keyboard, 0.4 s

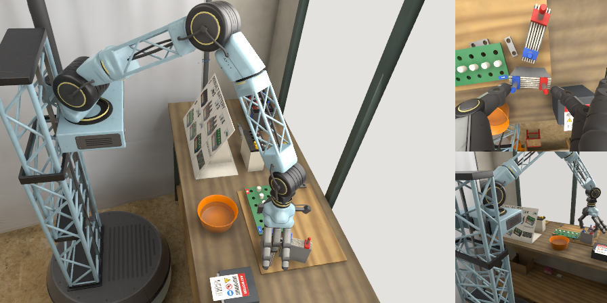R 229 1026 703, -1 100 0, 0 0 -100, 79, tips 0 -53 176, 30 125 157, 0 50 178, -30 124 157. Base. Camera 1168, 5 68 73, 100 -8 0

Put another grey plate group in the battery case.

> f1 x10 thumb 0 6 0 middle 0 -8 0
